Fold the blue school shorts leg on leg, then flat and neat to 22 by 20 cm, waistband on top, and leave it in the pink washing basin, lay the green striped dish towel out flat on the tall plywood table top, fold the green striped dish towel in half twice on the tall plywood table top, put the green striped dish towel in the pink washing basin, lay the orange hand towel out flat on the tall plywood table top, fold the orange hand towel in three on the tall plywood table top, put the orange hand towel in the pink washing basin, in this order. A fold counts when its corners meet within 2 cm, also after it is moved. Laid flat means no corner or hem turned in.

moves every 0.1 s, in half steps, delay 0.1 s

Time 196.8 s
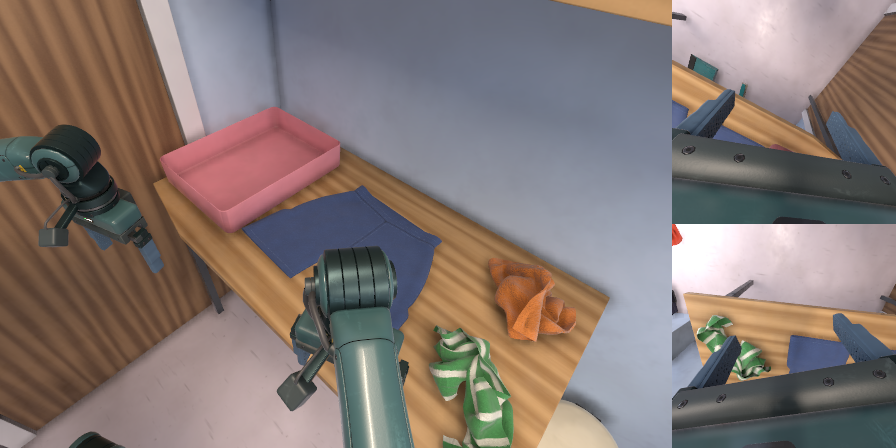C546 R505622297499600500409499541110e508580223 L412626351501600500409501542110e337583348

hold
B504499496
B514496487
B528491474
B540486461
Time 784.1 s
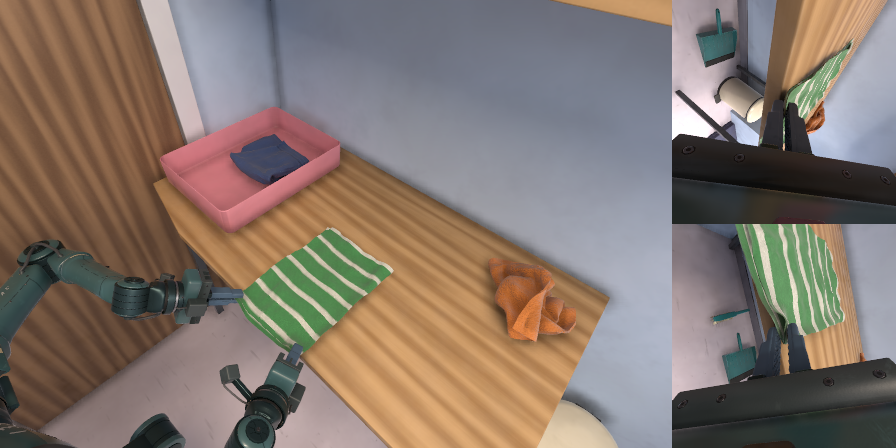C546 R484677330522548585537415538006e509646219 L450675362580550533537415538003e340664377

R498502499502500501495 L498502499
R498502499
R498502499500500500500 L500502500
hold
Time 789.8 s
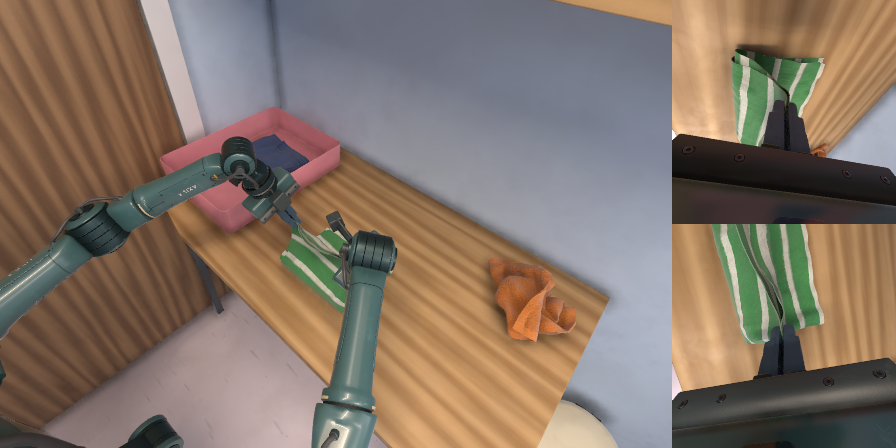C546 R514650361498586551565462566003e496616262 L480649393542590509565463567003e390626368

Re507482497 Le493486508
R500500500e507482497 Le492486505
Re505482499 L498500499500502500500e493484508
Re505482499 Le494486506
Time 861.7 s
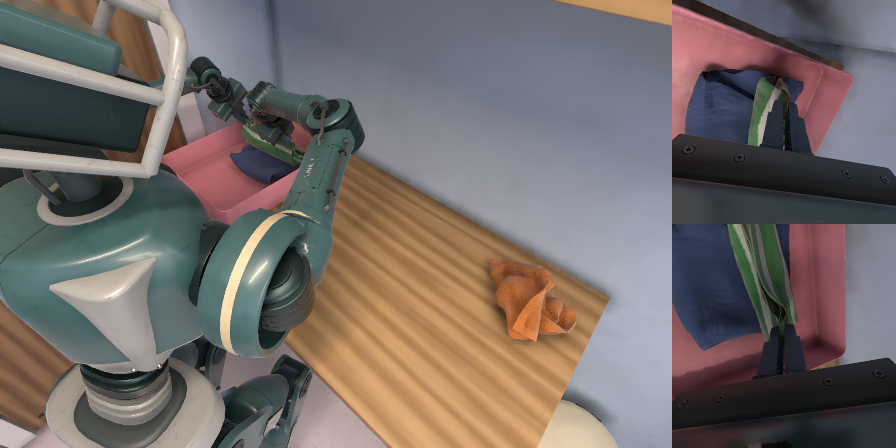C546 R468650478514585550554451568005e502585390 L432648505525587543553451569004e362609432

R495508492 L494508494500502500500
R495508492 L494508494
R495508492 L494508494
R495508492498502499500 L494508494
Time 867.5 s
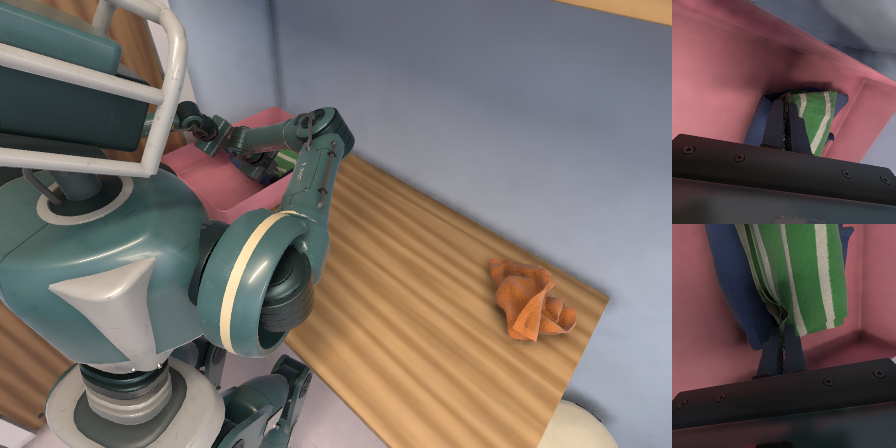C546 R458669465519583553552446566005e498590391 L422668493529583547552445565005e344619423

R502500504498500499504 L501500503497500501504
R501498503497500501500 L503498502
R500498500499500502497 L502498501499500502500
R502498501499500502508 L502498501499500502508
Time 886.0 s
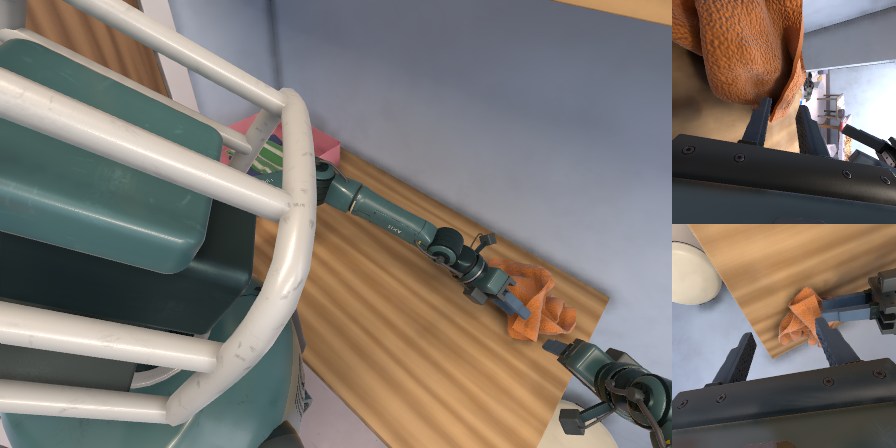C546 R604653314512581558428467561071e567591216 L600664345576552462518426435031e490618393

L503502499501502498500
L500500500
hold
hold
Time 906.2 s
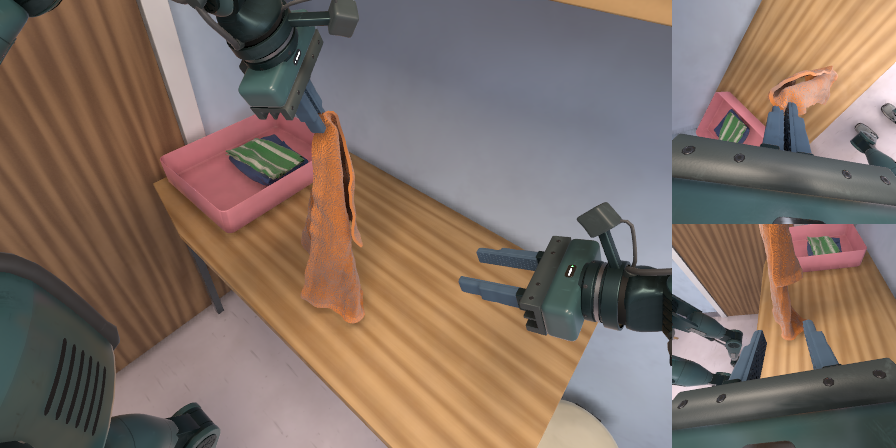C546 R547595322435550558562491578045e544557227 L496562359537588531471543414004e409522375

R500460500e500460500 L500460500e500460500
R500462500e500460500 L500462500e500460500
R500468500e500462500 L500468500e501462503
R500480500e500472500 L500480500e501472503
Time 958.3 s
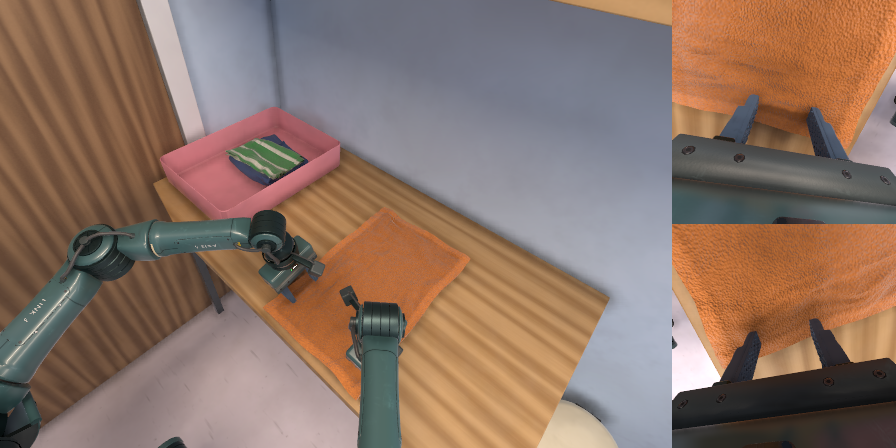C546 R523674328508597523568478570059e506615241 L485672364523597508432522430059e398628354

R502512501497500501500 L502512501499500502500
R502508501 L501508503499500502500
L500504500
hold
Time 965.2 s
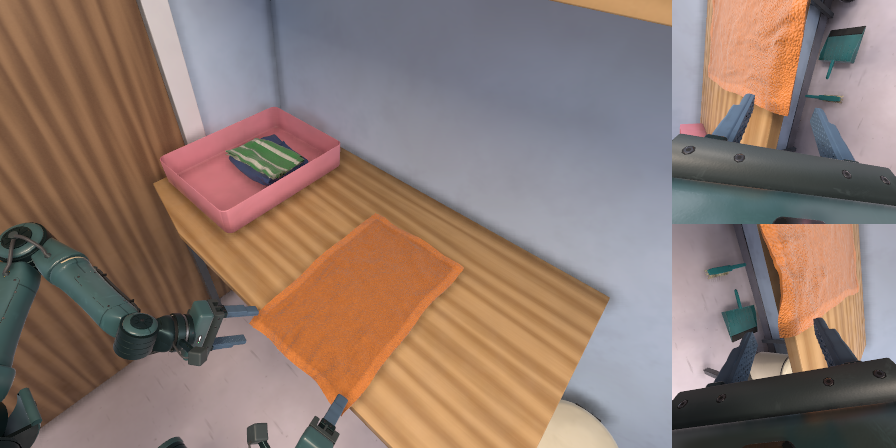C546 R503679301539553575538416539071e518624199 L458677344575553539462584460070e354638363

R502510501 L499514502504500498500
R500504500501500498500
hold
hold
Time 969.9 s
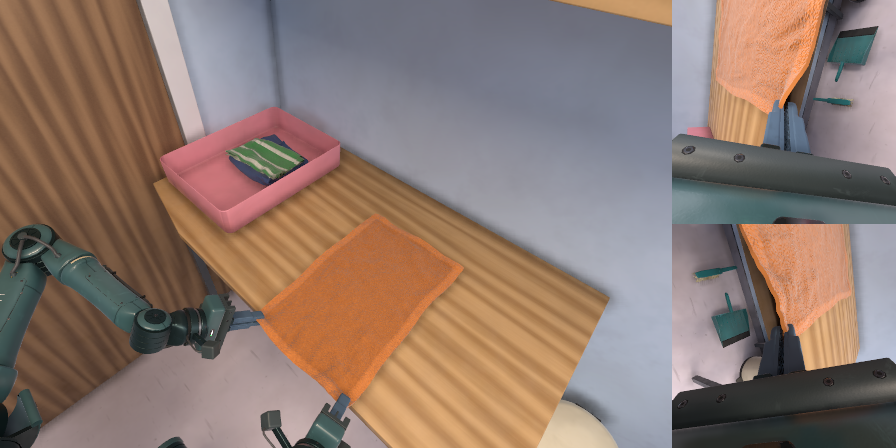C546 R507678307539551576537415538003e519625202 L463676349576551540463585462003e356639364

hold
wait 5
R502494501498500503500 L502494501498500503500
R503486502494500506500 L503486502494500506500e501480498
R507476504490500508500 L507474504492500509500e505468496
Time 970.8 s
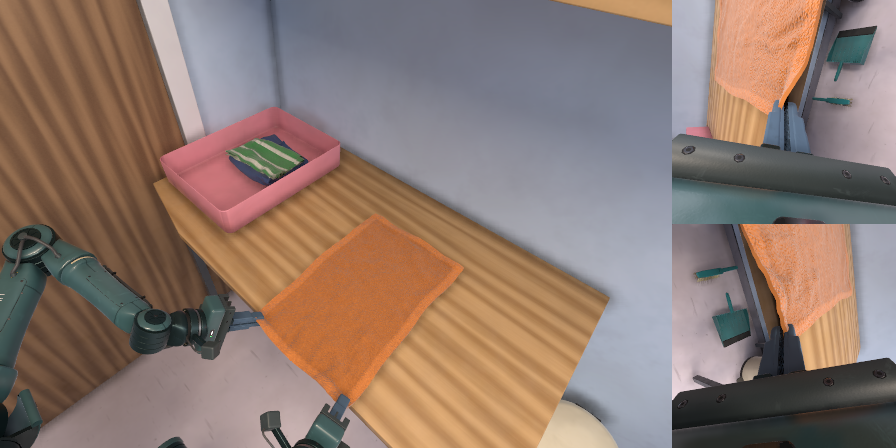C546 R508677307538552576538416538003e518623201 L463675349575553540462584461003e357637364

R508468507486498512500 L508468507487500513500e503464495
R508466510484498516500 L508464510485500517500e509466493
R510464511483500518500 L509464512483500518500e511466493
R513468513480500518500 L512466514481500519500e516468493
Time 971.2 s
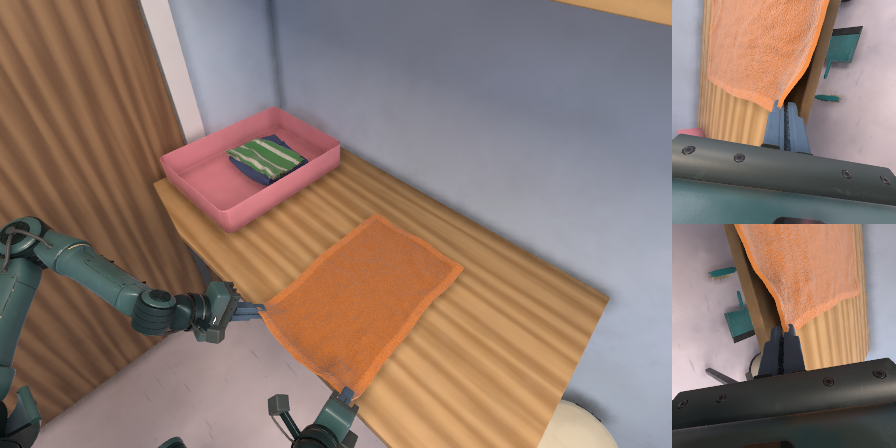C546 R509670309532563571546424547003e515615201 L465668350569563534454576454003e358630362

R512468514479500520500 L514468515480500518500e520472493
R513468517478500522500 L515468518479500520500
R510470518479500520500 L515470518479500520500
R510478515484500516500 L511478516484500516500
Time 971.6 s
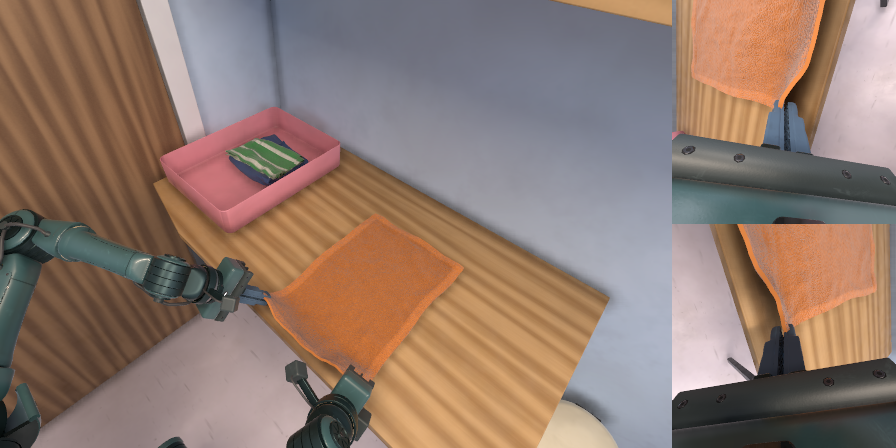C546 R513663312522577560556439557003e513610206 L468661354560577524444561444003e364624361

R505486510488500512500 L507486511489500510500
R503492507 L504492505494500506500
hold
hold
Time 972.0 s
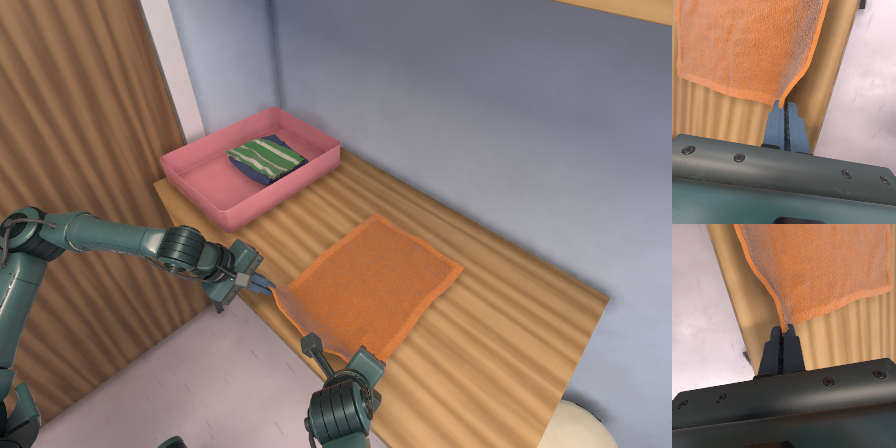C546 R514660314517582555559447561003e512610209 L469658356554582518440553440003e366623361

hold
hold
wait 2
B505500500
B517501500
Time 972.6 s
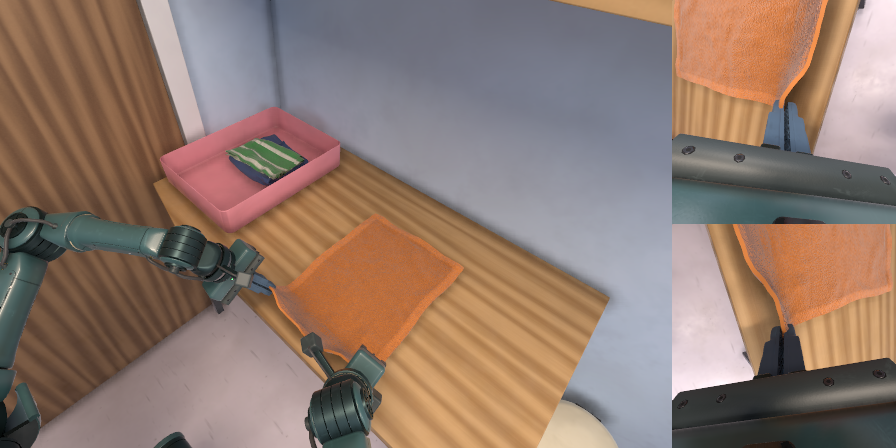C546 R514660314517582555559447560003e513610210 L470658356554582518440553440003e367623361

B533502501
B547503501
B555503502
R500502500 B557503502
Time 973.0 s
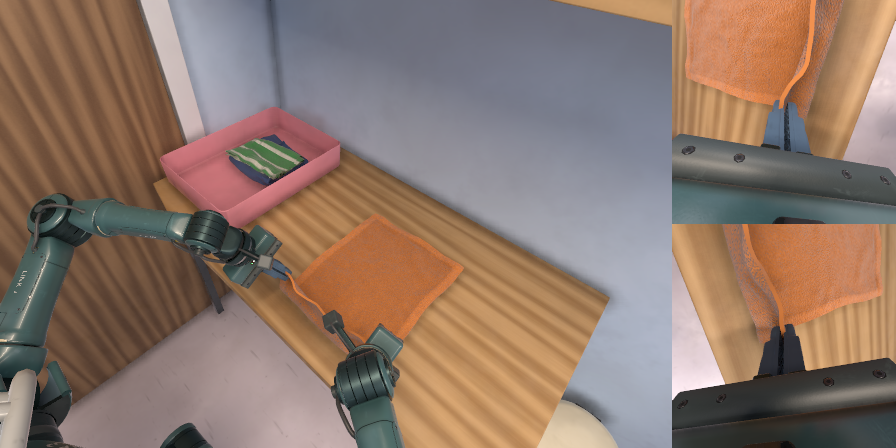C546 R525660328517582555559447561003e525610223 L481658370554582519440553440003e378623374

B553503501
B545502501
B531501501
B515501501
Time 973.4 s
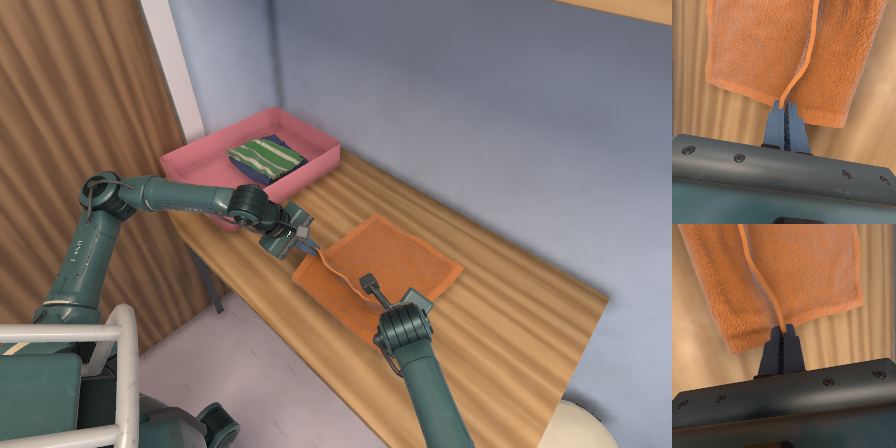C546 R538660343517582555559447561003e538610238 L494659385554582518441553439003e390623388

hold
hold
hold
hold
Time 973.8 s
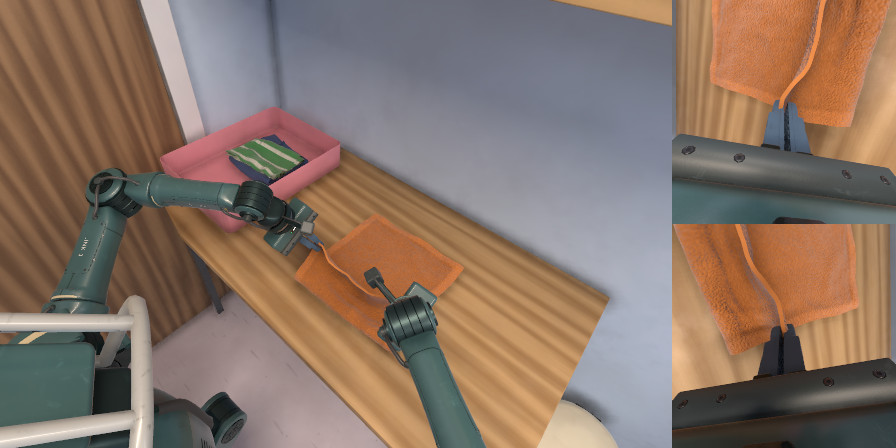C546 R538660344517582555559447561003e538610239 L494658385554582519441553439003e391623389

hold
hold
hold
hold
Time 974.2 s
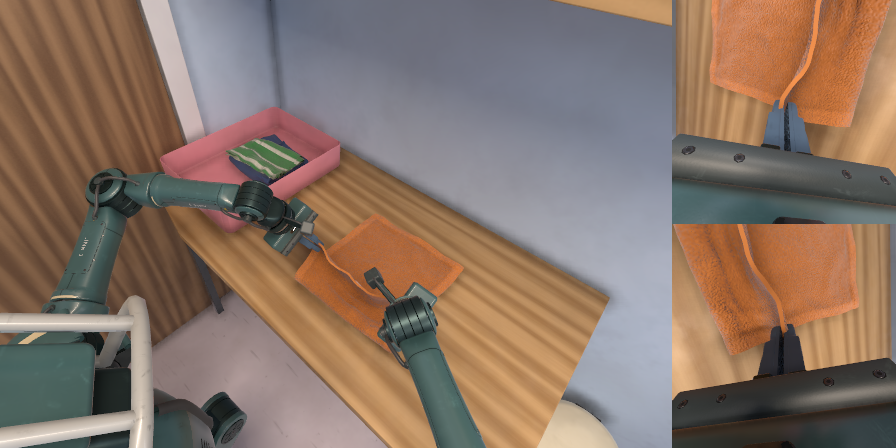C546 R538660344517582555559447561003e538610239 L494658385554582519441553439003e391623389

hold
hold
hold
hold
hold
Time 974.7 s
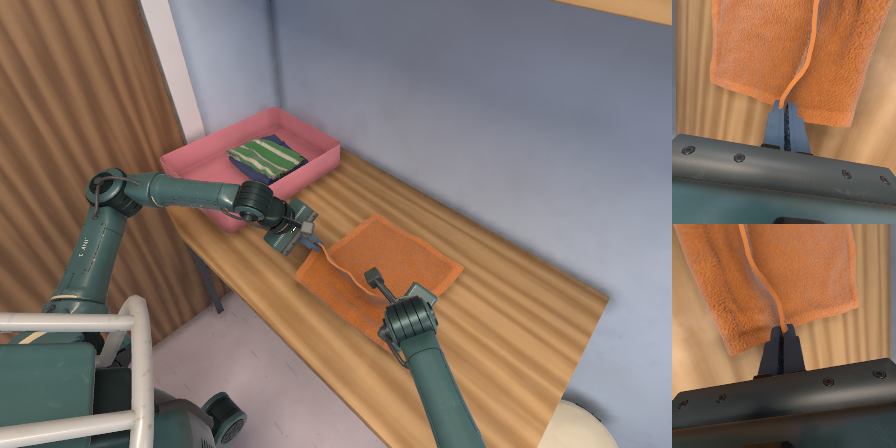C546 R538660344517582555559447561003e538610239 L494658385554582519441553439003e391623389

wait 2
R503502502496500502500 L503502502496500502500
R504504505494500506500 L504504505494500506500
R506506506492500509500 L506506506492500509500
R506506506490500508500 L506506506492500509500
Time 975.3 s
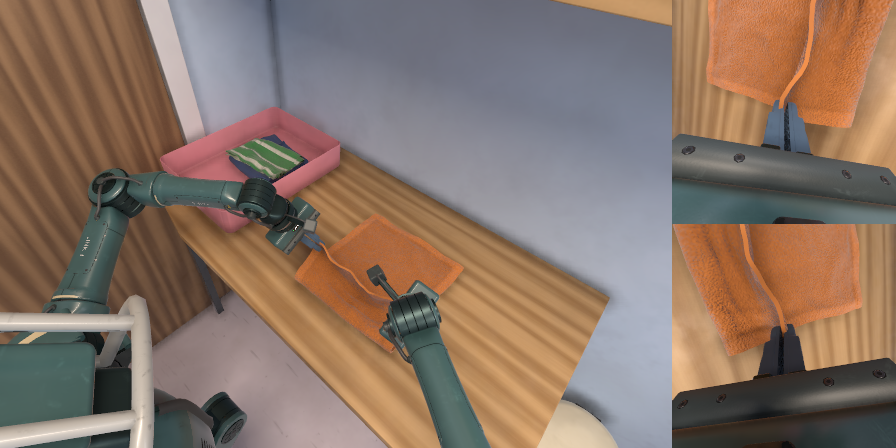C546 R539661344514584552561451563003e538610241 L495659386551585516439548437003e393623389

R506506506491500507500 L506504506491500507500
R504506505491500507500 L506504506491500507500
R504504505492502509500 L506506506493500508500
R506504506492502509500 L505508508492500509500
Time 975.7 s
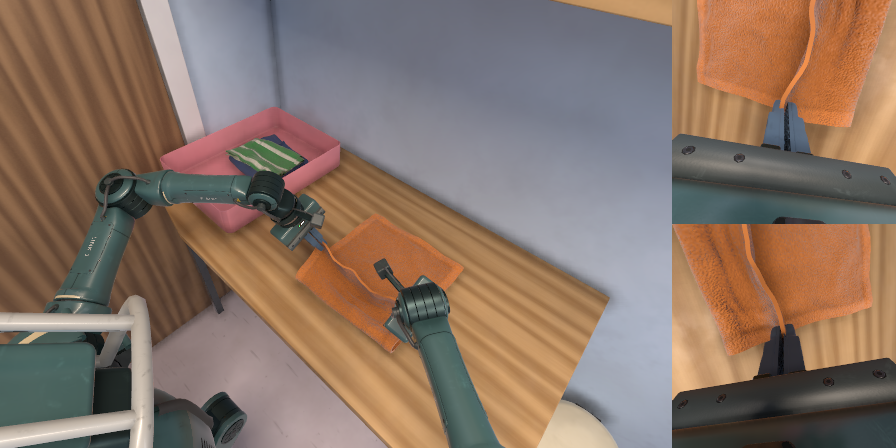C546 R540662346509588547564459565003e538611245 L496660387546588511436542435003e396624389

R506506506491500507500 L505506508490500508500
R506508506491500507500 L505506508491500507500
R506506506492500509500 L506506506493500508500
R504506505492500509500 L506506506492500509500
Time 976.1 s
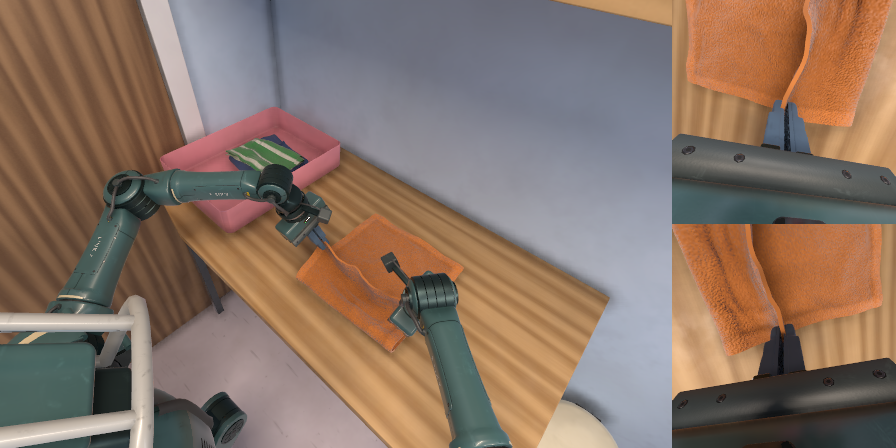C546 R541663347504591542566466567003e538613249 L497661389541591505434534433003e400624389

R504506505491500507500 L504506505492500509500
R504506505491500507500 L504508505491500507500
R504508505490500508500 L504508505491500507500
R506508506492500509500 L506508506492500509500
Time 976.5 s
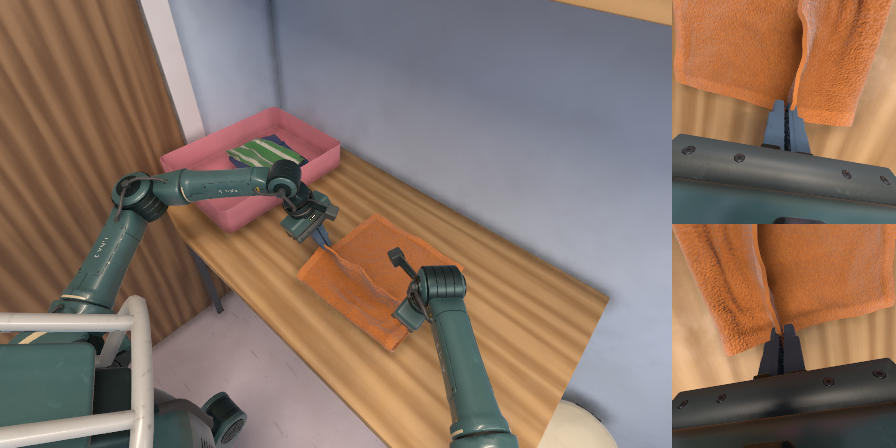C546 R542665348499593536567474569003e538614253 L498663390536593500432526431003e404625388

R507508504492502509500 L506508506492500509500
R505508503491500507500 L504508505493500508500
R504508505491500507500 L503508507491500507500
R504508505493500508500 L504508505491500507500
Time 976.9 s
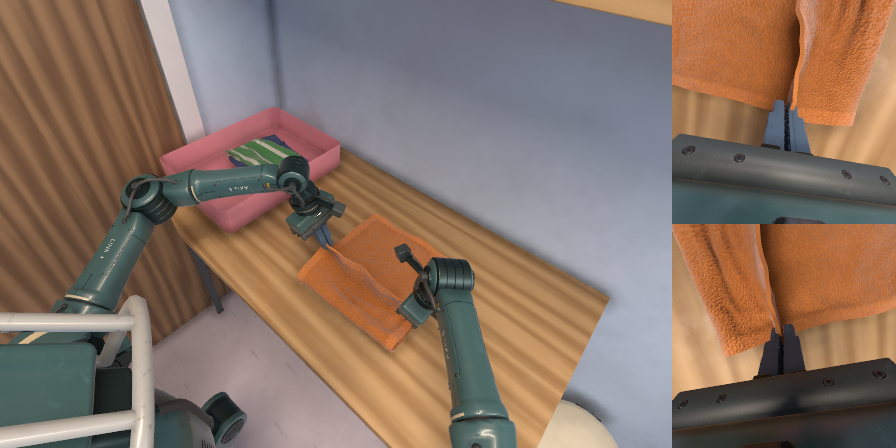C546 R544666349494595530569482570003e538616257 L499665391531595494431518430003e408626387

R504510505493500508500 L504508505493500508500
R504508505494500506500 L504508505494500506500
R504506505494500506500 L502508504493500508500
R504508505491500507500 L504510505493500508500
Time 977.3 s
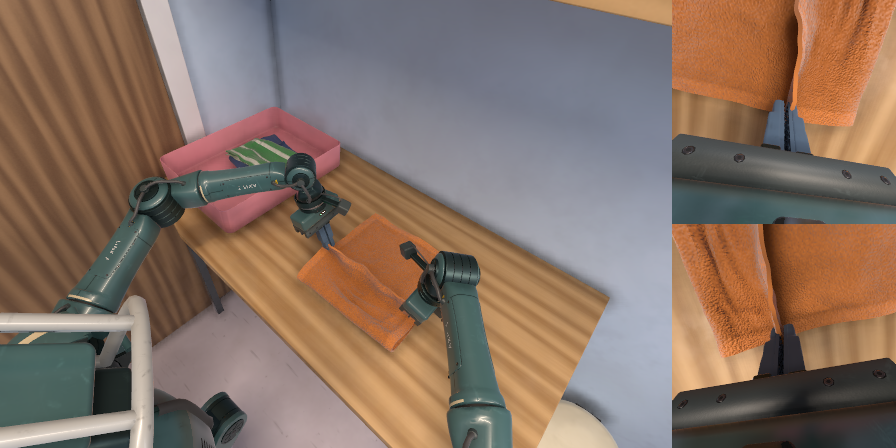C546 R544668350489596526570489571003e537618261 L500666392526596489430511429003e412627386

R504508505491500507500 L504508505493500508500
R502510504493500508500 L504510505494498506500
R502510504494500506500 L503508502494500506500
R504510505494500506500 L502510504494500506500
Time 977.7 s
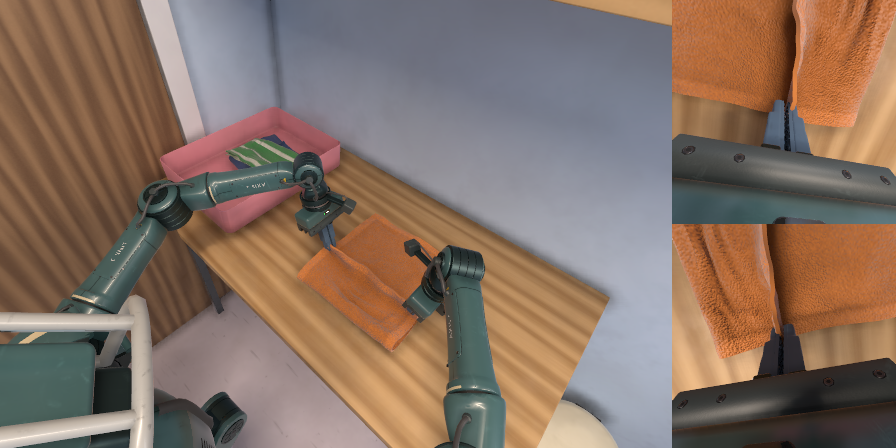C546 R545670351484596521570496571003e536620266 L501668392522596485430505429003e416628385

R502508504494500506500 L502510504493500508500
R503510502493500508500 L502510504493500508500
R502510504493500508500 L503508502494500506500
R502510504491500507500 L502510504494500506500
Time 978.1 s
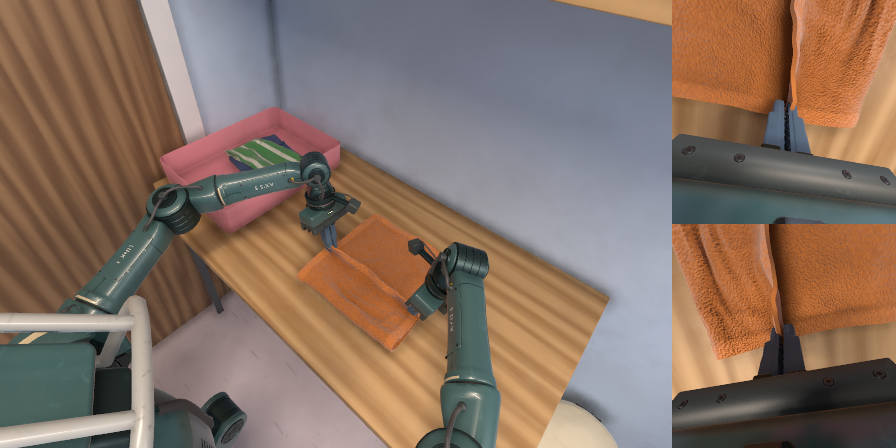C546 R546672351479596517570502572003e535622270 L501670393517597480430498429003e420629384

R502510504492500505500 L502510504493500508500
R502510504494500506500 L502510504493500508500
R502510504494500506500 L503510502494500506500
R503508502494500506500 L502508501495500504500
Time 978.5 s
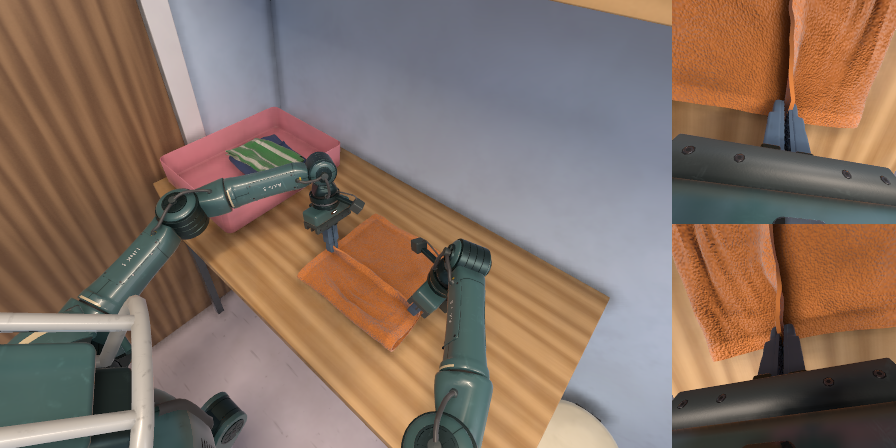C546 R546674352475596512570509571003e533625275 L502672394512596476430491429003e425631382

R502504501
hold
hold
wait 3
R499502497
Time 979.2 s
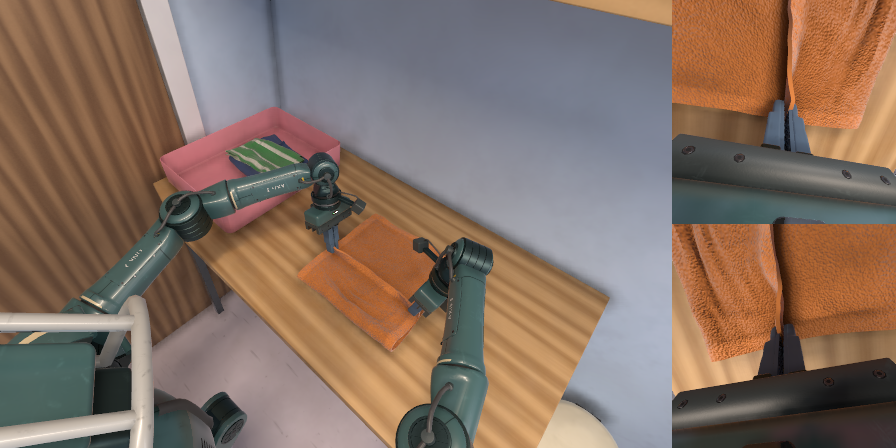C546 R546675352474596511569511571003e533626277 L502673394512596475430490429003e426631382

hold
hold
hold
R500500500500500500510
R499500502500500500507 L502500501500500500510
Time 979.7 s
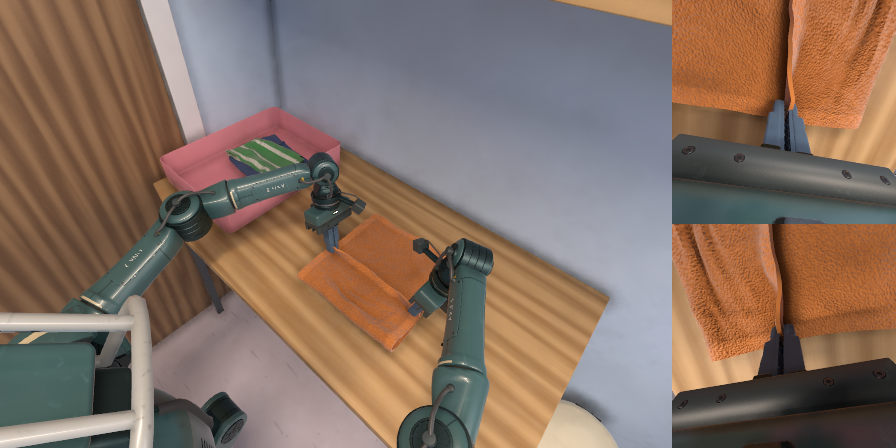C546 R546675352474596511570510571003e533626276 L502673394512596475430490429003e426631382

R499500502501500498500 L501500503500500500507
R501500503501500498504 L501500503500500500507
hold
R502498504501500498504 L502500501501500498505
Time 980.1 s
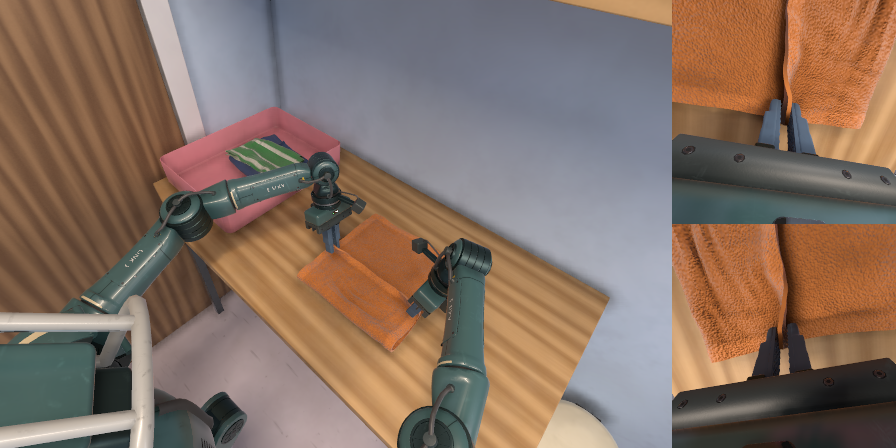C546 R547675352475596512570509571015e533626276 L502673394512596475430490429015e426632381

R502498504505500496500 L503500502505500496500
R506498506506500494503 L506498506506500494503
R509500508507500492500 L509498508507500492500
R509500512509500493504 L509500512509500493504
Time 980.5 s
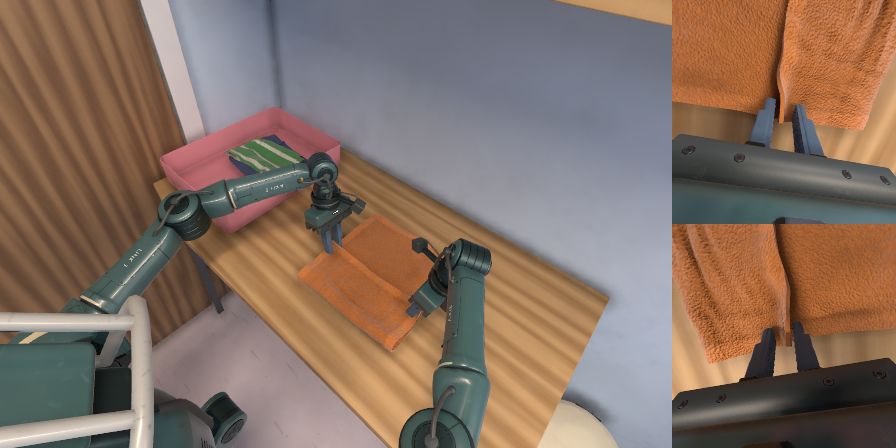C546 R548674353478597514570505571022e533625275 L503673395515596478430494429022e425631382

R512500512509500493500 L511500513509500493500
R513498513509500493503 L513500513507500492503
R512498514508500491500 L515500514508500491500
R512498514508500491504 L514498515510500492504
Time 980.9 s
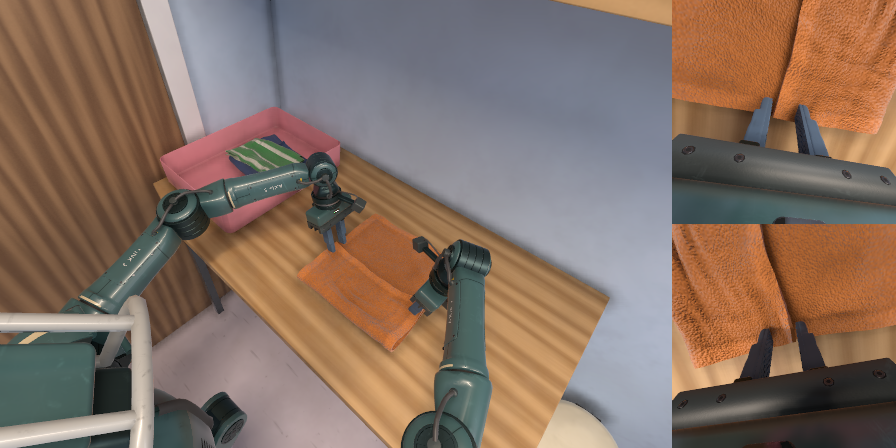C546 R550674356483596520570497571029e534625274 L506673398520597483430502429029e424631382

R514496515511500490500 L514496515511500490500
R517494515511502490503 L514494515511500490503
R513492513510502492500 L511492513510500492500
R508490510510500492505e502486489 L509490508508500491505
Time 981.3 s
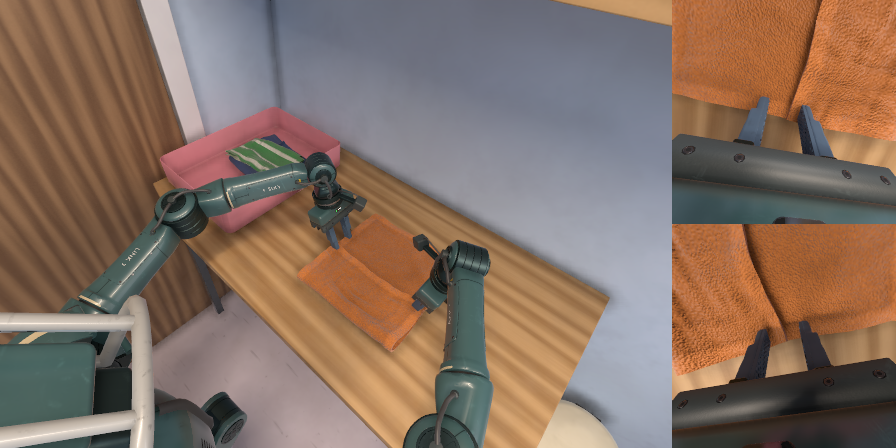C546 R553673359491596527570487570036e534624273 L509672401527596491430512429036e423630383

R504484505511500490500 L507486504509500489500
R500478500511500490505 L502478501511500490506
R498472496511500490500 L497472498511500490500
R496468495511498490506 L495470497511500490504
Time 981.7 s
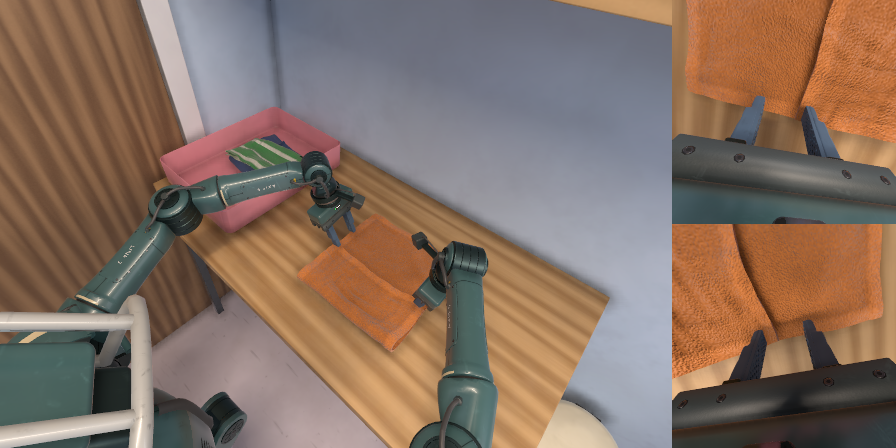C546 R554670360497594534569477569046e535620268 L510668402533594497432522431047e418628384

R496468495508496491500 L495466497508500491500
R495472497503490490505 L496466495507500492500e481478500
R493478496499482490500 L492468498503500495500
R490480497496472488505 L484470500499500497503
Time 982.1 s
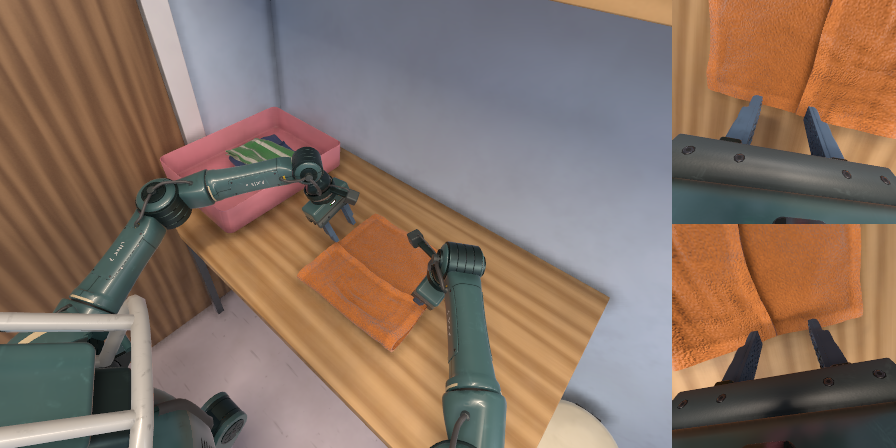C546 R553663359502592538563469571057e535617265 L508661401539592503433531432051e414624385

R488482497493468489500 L477470503
R485484498493468489505 L470470503498502499500
R483484497493468489500 L464468506
R482486499493468489506 L460470509498500499504
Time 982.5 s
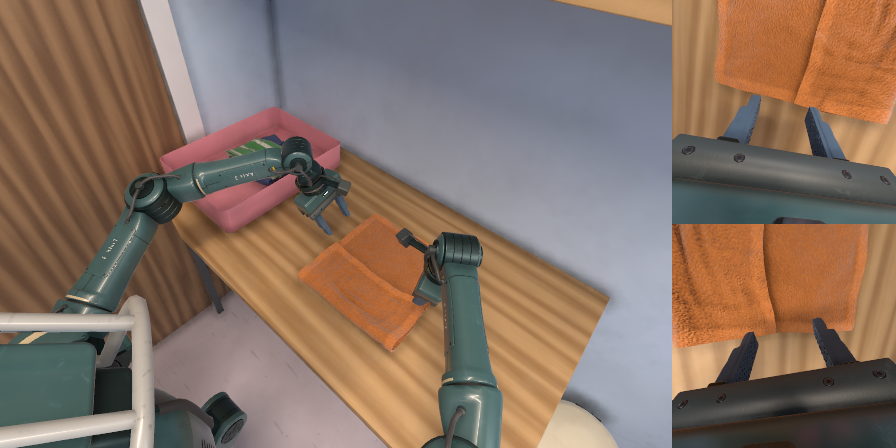C546 R550660358502594534542468585067e534615266 L503654402541591502433531432054e408622386

R479486499493468489500 L453470512497500498500
R478488498493468489505 L448468513
R475490499493468489500 L443468513498502499500
R473494498493468489500e489488507 L443470513498502499500
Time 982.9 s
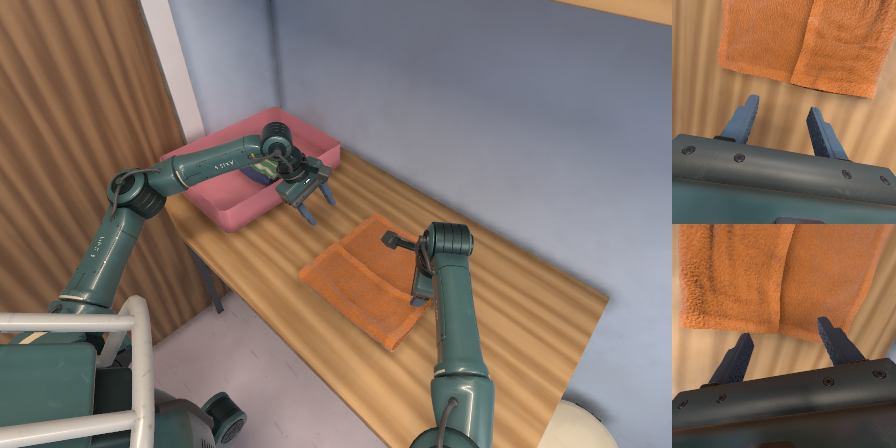C546 R546657358502596530518471594078e532614269 L493648404542591500434531432058e399621388

R478496498495476492500e491488504 L452478511
R485498498496484495500 L465484507498500499503
R493500500499492497500 L485492502
R497500501500496500503
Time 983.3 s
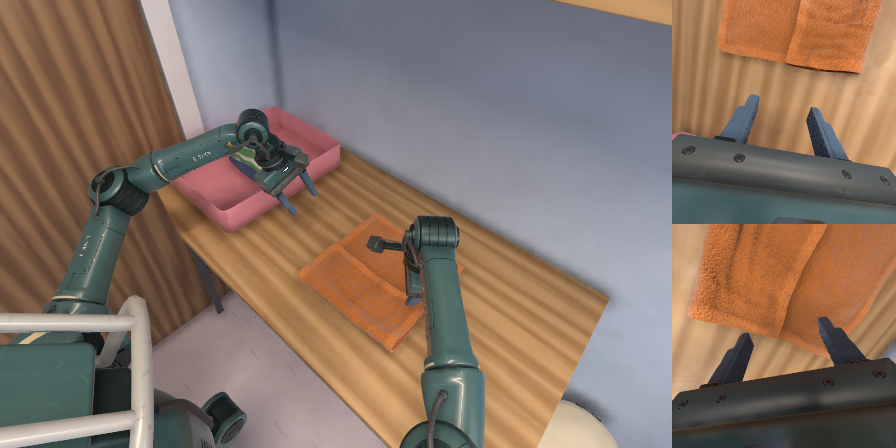C546 R542656358502596527501473596078e531612269 L484643406543590499434531432061e392621388

R502500501500500500500 L500500500
hold
R500500500
hold
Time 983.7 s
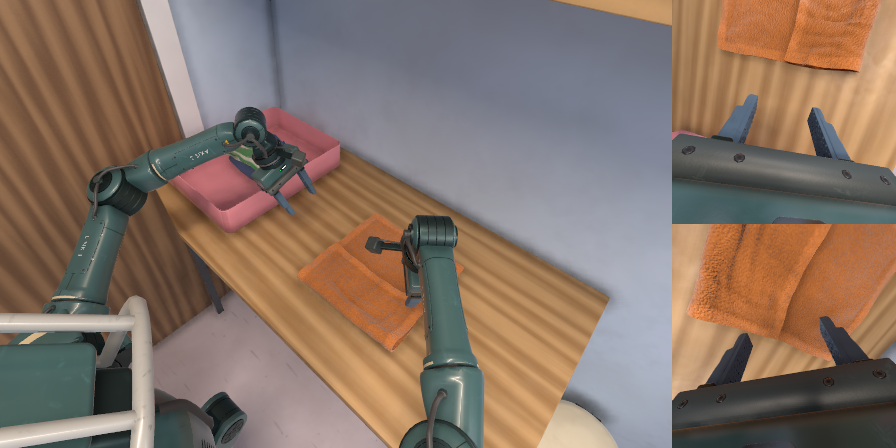C546 R541656358503596527501473596081e531612269 L484643406542591499433531432061e392621388

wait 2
R496500502498494499500
R493502508496488500504
R487504513492480498500
R484508516490474497506
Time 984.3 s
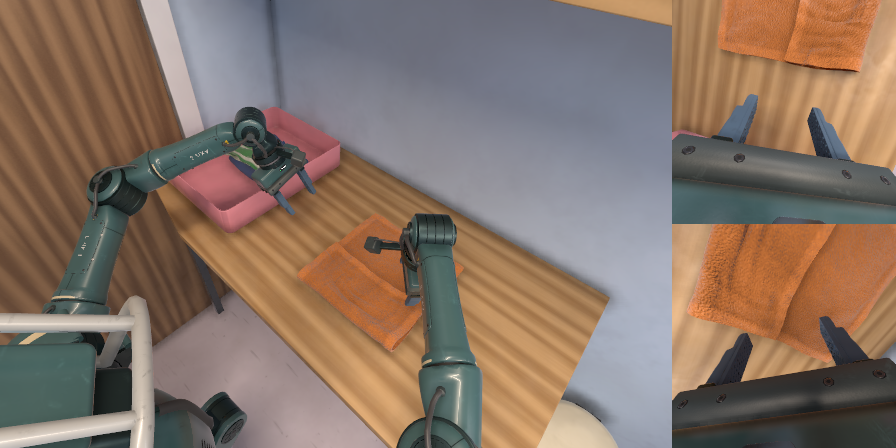C546 R540656359501597525495475597085e529613272 L484643406542591499434531432061e392621388

R480512518489468496500
R478516522489464496504
R477520523489464496500
R477522523489464496505
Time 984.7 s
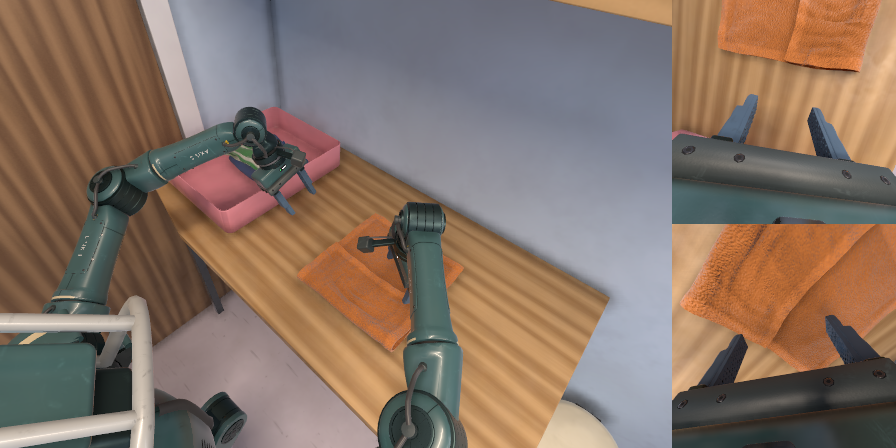C546 R536659363499599517471483594094e524616281 L484643406542591499433531432061e393621388

R477524523487464495500
R475528522487464495500
R475532522489466496500
R477536523489468498504
